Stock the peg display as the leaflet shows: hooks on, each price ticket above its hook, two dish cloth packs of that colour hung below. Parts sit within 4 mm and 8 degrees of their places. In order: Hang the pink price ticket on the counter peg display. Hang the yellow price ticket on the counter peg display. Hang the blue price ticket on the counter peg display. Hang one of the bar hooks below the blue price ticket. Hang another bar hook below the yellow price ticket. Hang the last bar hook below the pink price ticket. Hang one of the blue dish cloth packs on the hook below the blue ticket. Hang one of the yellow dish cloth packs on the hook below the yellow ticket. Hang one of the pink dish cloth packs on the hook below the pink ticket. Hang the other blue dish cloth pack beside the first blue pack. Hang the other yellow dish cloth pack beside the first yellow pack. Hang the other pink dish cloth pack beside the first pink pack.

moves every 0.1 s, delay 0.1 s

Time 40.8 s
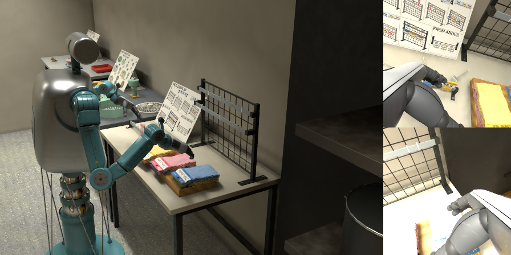C522 R487705679497567574595525481096t515488623i521606624m504606625e410707620 L420703789539560431441459431096t515512623i521394624m504394625e318691813

L517521531513508498500t500491501i500509501m500509500
L519524538516510498500t500488501i500511501m500512500
L517521537516511498500t500489500i500512500m500512500
L513517536516511498500t500489500i500511500m500512500
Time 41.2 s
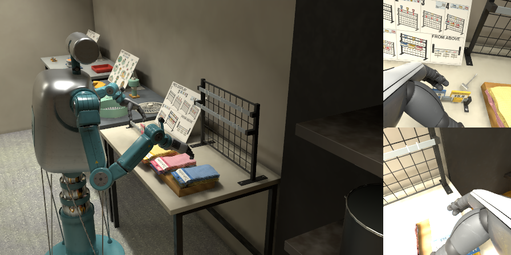C522 R487705679497567574595525481096t515488623i521606624m504606625e410707620 L426711802533571438432472432083t515502625i521405626m504404625e321689816

L510513534516510498500t500488500i500511500m500512500
L507509533516509498500t500486500i500512500m500512500
L504506531516510498500t500488500i500511500m500512500
L501501530516510498500t500489500i500512500m500512500
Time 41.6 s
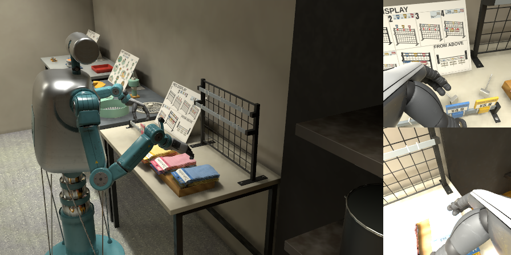C522 R487705679497567574595525481096t515488623i521606624m504606625e410707620 L430716817527583451422489439054t515488624i521419626m504418625e325685821

L498500528515510498500t500491500i500512500m500512500
L496506524514509498500t500491500i500511500m500511500
L496513518511507498500t500491500i500506500m500505500
L497511510506504499500t500497500i500504500m500504500
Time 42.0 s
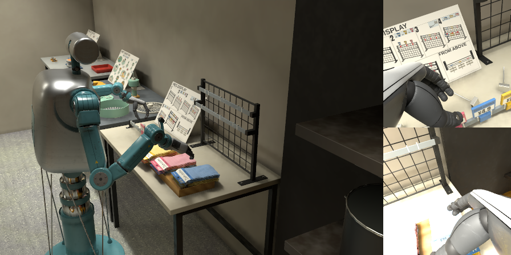C522 R487705679497567574595525481096t515488623i521606624m504606625e410707620 L429718828523591466413503450029t515477625i521432626m504432625e325679825

L499504504t500496500
Lt500497499i500504499m500503499
Lt500498500i500500499m500501500
Li500499500
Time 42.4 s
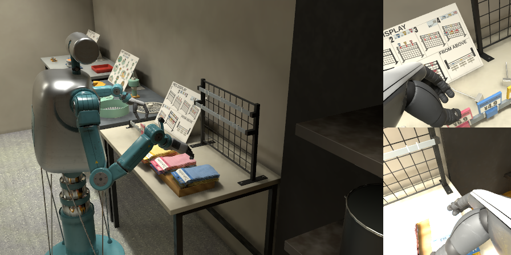C522 R487705678497567574595525481096t515488623i521606624m504606625e410707620 L429720830523592468412505452021t515472624i521436625m504435625e324679825

L500505500m500499500
L499513500
L499517500500499500500
L499517500
